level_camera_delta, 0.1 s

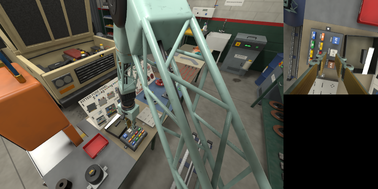R -84 757 476, 1 100 -1, -83 1 56, 32. Camera 872, 0 67 75, 100 0 0

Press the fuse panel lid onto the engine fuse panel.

R447500530501496501500
